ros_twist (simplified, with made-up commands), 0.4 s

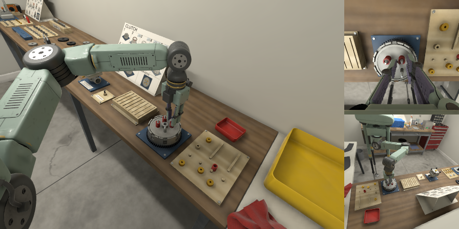R 715 97 107, 0 -1 -100, 13 -99 1, 23. Base. Camera 378 -246 547, 52 54 -66, 76 -64 8

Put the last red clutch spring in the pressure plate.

twist: {linear: {x: 0.015, y: -0.189, z: 0.060}, angular: {x: 0.00, y: 0.00, z: 0.00}}
gripper: {position: 0.027}
cmd_vel: {linear: {x: 0.000, y: 0.000}, angular: {z: 0.000}}
